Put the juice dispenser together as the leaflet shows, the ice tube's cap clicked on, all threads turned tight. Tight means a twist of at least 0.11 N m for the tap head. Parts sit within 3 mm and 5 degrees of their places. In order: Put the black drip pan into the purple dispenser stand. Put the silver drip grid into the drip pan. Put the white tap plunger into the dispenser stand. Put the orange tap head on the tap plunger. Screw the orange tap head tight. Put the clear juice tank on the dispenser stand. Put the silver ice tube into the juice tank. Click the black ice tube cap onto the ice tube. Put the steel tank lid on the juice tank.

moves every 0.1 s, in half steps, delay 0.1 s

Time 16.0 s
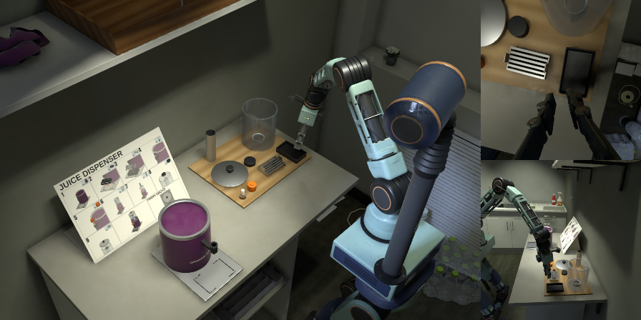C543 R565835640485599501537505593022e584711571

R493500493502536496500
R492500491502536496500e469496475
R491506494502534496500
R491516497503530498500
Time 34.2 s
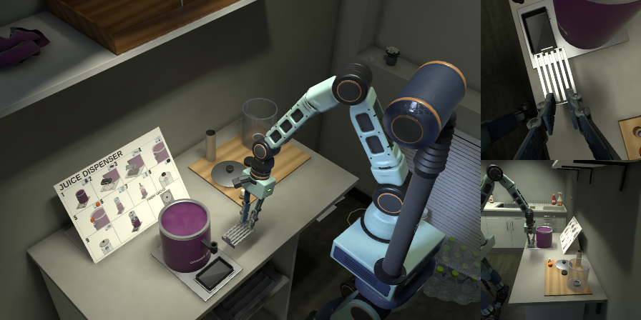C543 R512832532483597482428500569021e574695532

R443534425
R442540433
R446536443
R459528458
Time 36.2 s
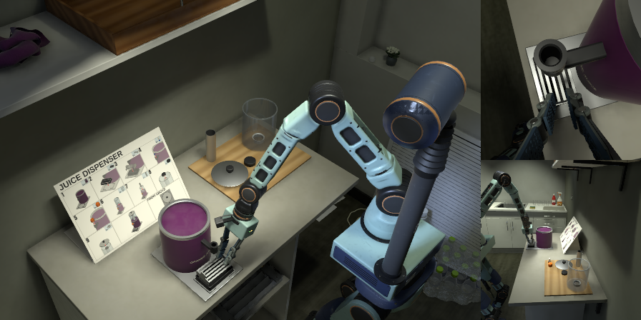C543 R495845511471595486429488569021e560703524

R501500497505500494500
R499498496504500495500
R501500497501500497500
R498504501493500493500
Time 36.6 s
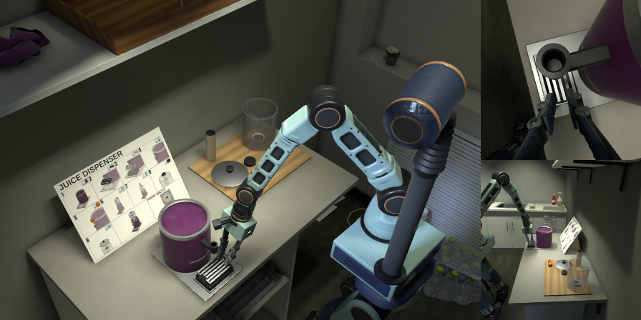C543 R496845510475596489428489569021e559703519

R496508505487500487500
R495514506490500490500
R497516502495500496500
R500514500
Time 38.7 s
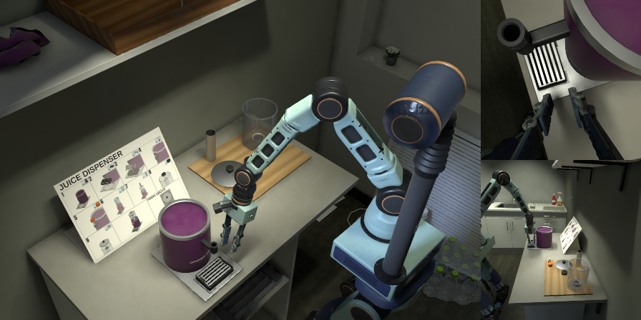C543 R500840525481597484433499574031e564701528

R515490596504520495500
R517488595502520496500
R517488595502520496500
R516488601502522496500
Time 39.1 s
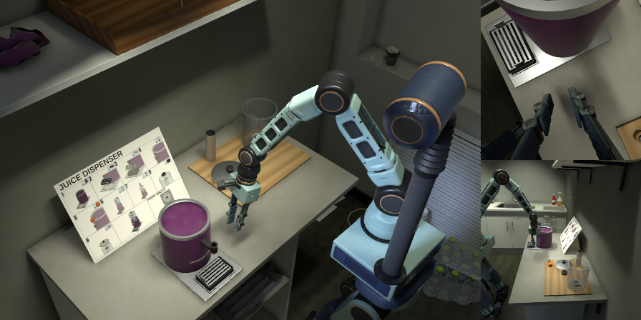C543 R504837546482598489445500584031e567700534

R514490595502520496500
R517488595504520495500
R517488595504520495500
R517488595502520496500
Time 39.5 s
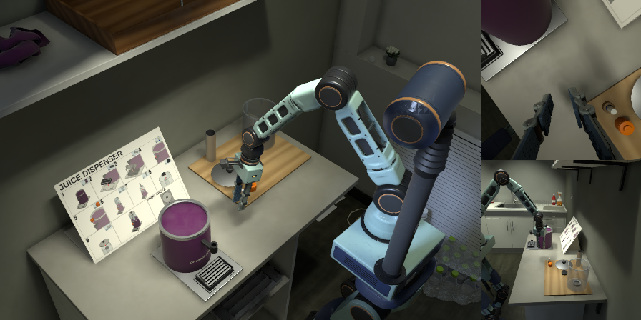C543 R508835567484598493459500591031e568701539

R517488595502520496500e496510519
R515494592503520498500
R511506580503518498500
R510518561503512498500
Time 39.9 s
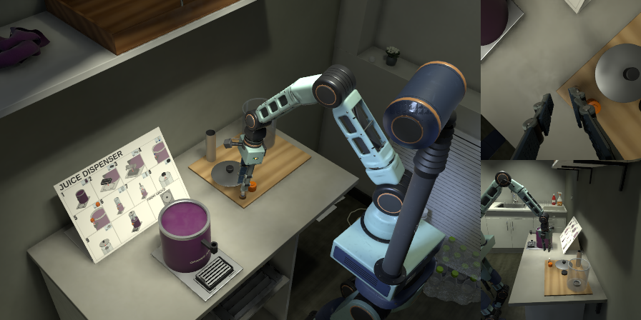C543 R511834587485599496473499596031e567704545

R506526530502506499500
R500524507
R500512500
hold
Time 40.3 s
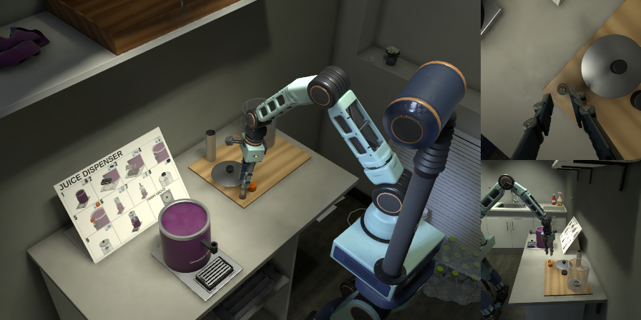C543 R512838591486599497475499597031e565707548

hold
R500500500
R498510501
R497526502499500498500
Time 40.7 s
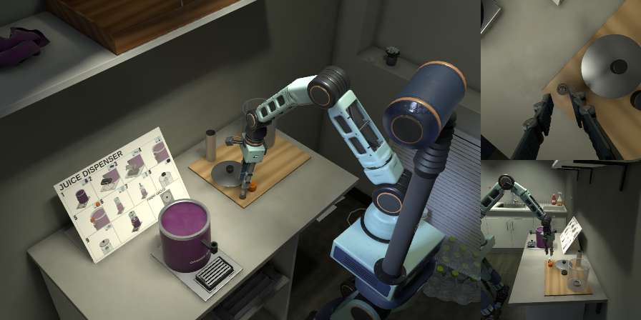C543 R512839591485599497475499597031e565707548

R494538502
R493540500499500498500
R494536499
R497528499
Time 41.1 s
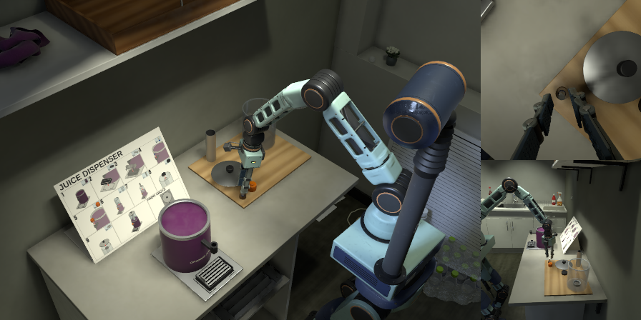C543 R510846591487599496475500597031e562711550

R499516498
R500506500
hold
hold
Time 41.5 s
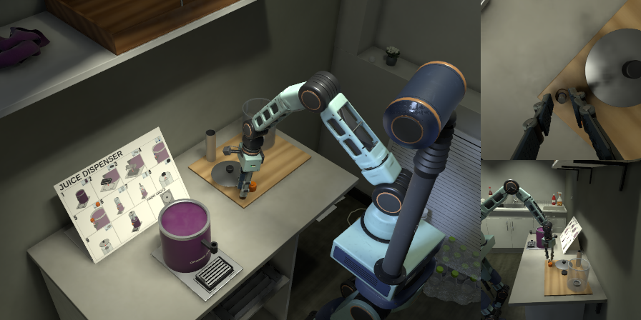C543 R510849591487599496475500597031e560714552

R500500500500500500469
hold
hold
hold
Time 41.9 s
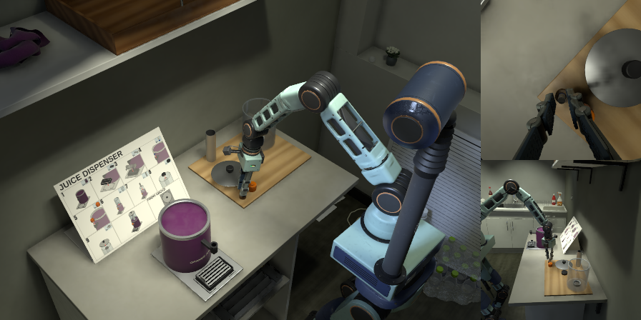C543 R510849591487599496475500597012e560714552

hold
hold
hold
hold
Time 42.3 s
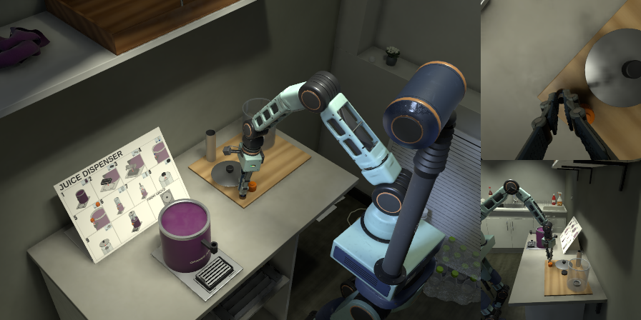C543 R510849591487599496475500597011e560714552

R500492500
R500480500
R500468500
R500460500
R499460498
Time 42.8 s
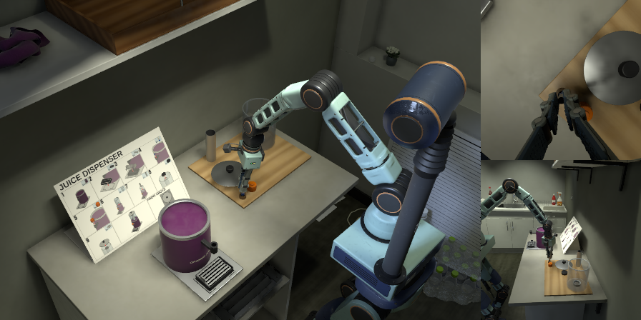C543 R510844591487599497475500597011e562710550

R499466498
R500478500
R501490502
hold
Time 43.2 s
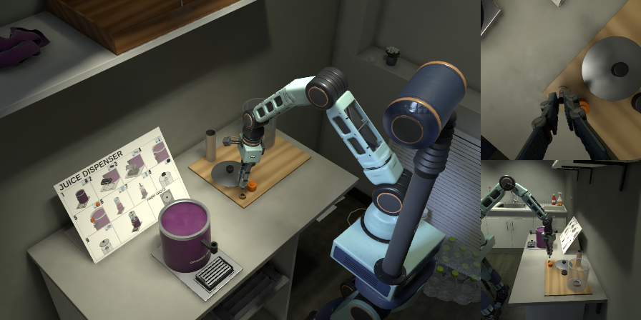C543 R510838591487599497475500597011e564708548

R500500500
hold
R497494492
R494482477e500488476
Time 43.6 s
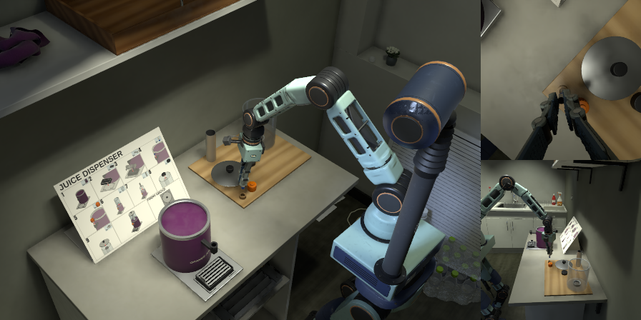C543 R510838591487599497475500597011e564708548

R488470455
R480464429
R477464417
R475464408
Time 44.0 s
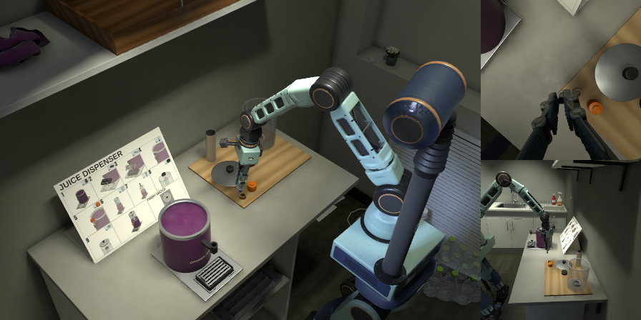C543 R506830577487599497475500597011e566702537

R476464405499498498500
R474464406
R474464406
R474464406
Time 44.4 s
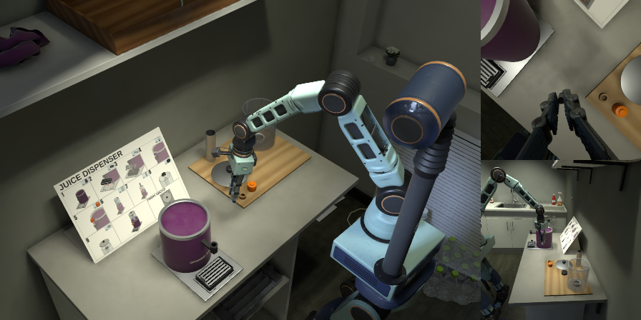C543 R501822556487599497475500597011e569697526

R476464405498498501500
R476464405
R476464405
R474464406499498498500
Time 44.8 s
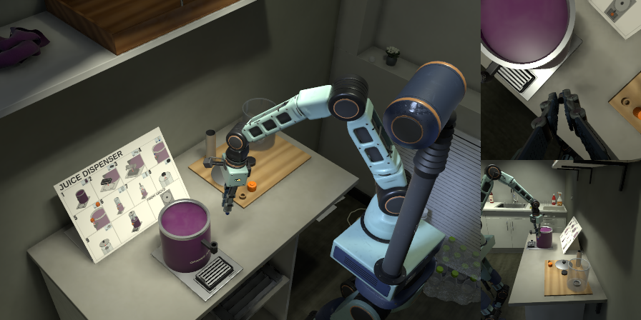C543 R495814535487599497474500597011e573693517

R473464404e506496459
R474464406e504498461
R475470408e503500466
R476478412e497502471
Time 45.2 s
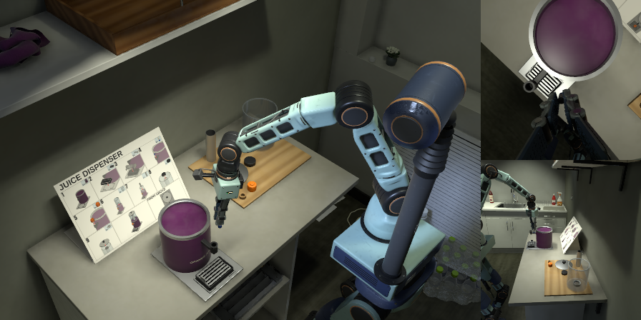C543 R490807515487599497473500596011e574693509

R481490426e493504476
R485500447e492506481
R492506471
hold
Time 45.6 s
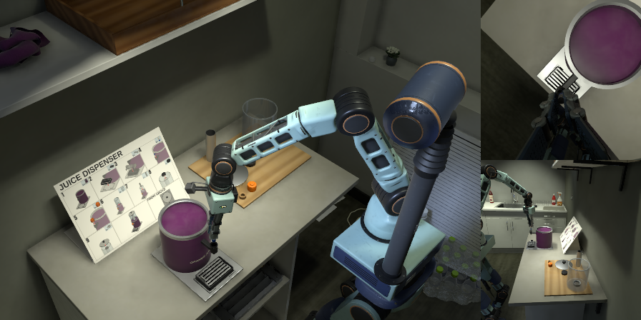C543 R486806503487599497473500596011e572694504

R499500498
hold
R500500500
R501506502500498500500
R502516503
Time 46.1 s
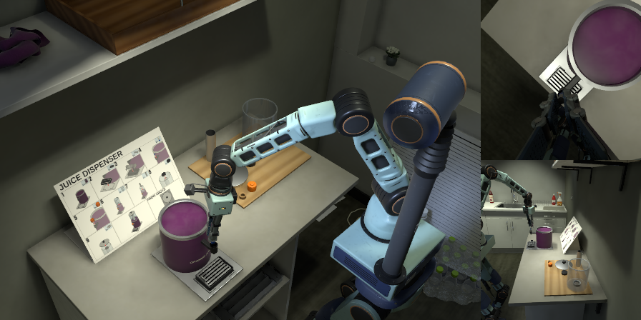C543 R486806502487599496473500596011e572694504

R502522503
R501522502
R500520500
R500520500
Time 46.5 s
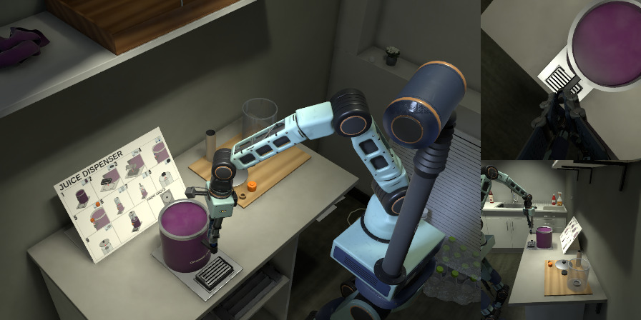C543 R487810503487599496472500596011e570695504

R500520500
R500518500
R500514500
hold
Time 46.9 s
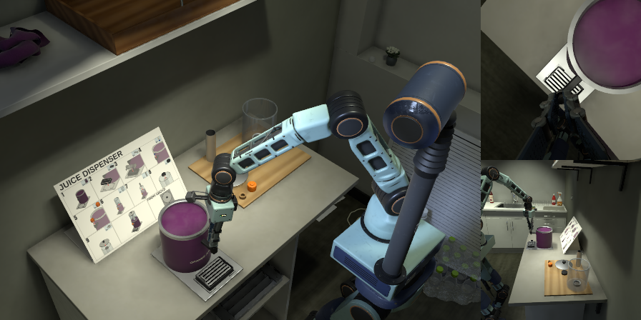C543 R487814503487599496472500596011e569697504

hold
R500502500500500500513
hold
hold
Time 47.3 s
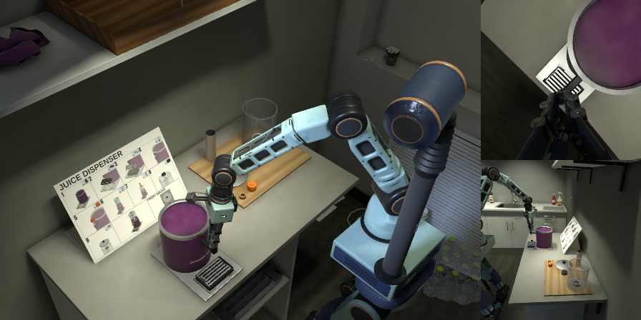C543 R487815503487599496472500596016e569696504

hold
R500496500
R500478500
R502460503
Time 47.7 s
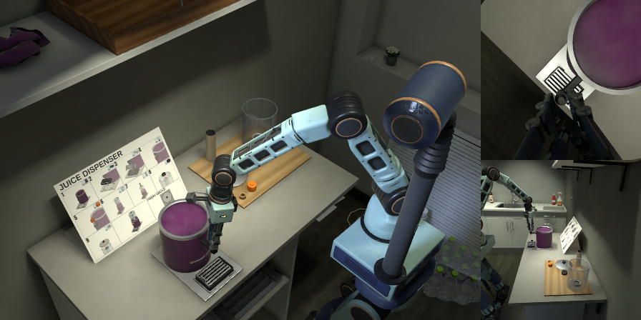C543 R487813503487599496472500596024e569696504

R508450526500502500500
R516452552501502497504
R524474578501504497500
R530500593501506497506
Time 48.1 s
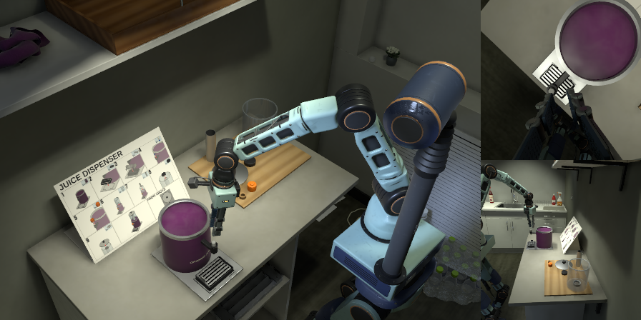C543 R490804513488599497474500597028e575692508

R531520598499506496500
R531530598501506494503
R531534595502506496500e489506522
R531534595502506496500
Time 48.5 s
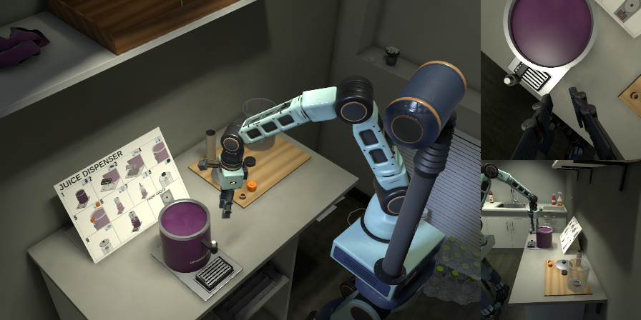C543 R497810534491600497479501598033e574693515

R530532593502506496500
R531534595502506496505
R532534597502506496500
R531534598502506496500
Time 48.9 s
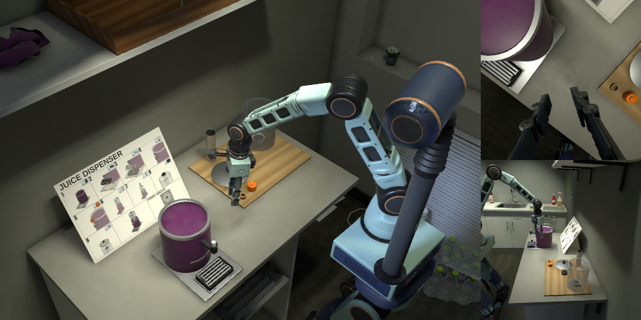C543 R504817555494600498483501599038e570695523

R530534596502504496503
R530534593502504496505
R530532593501506497500
R531534595501506497503e479528544
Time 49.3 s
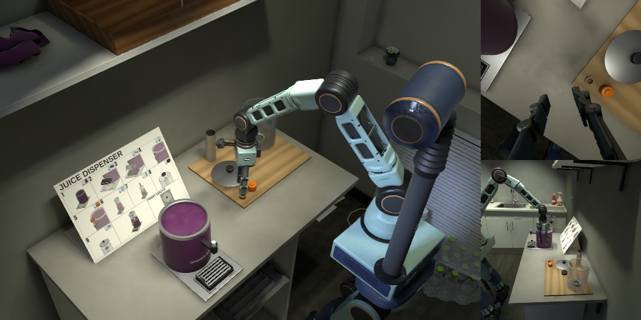C543 R510824573496600499486501599043e567699530

R530534596502506496500
R530536593502506496500
R529540584503506498500
R524544571503504498500
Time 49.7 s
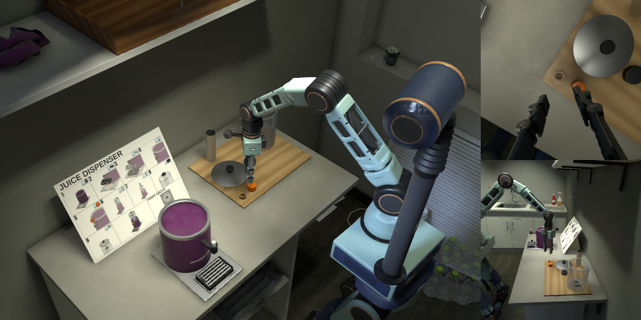C543 R517833596499600499491501600046e562708544

R513542544
R505536518502502499503
R501520502
R500506500
